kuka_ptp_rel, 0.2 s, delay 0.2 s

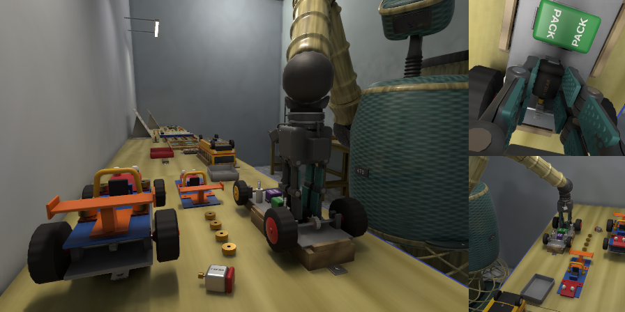R joints 149 -14 49 102 -19 -50 146, 539 262 71, 0 0 -100, -99 -10 0, 27. Torso joints 402. Camera 758 681 246, -21 -96 -18, -98 21 0

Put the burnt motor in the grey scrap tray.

PTP_REL {A1 0.83, A2 0.49, A3 0.44, A4 -0.87, A5 0.69, A6 -1.79, A7 -0.52}
GRIP(17.0)
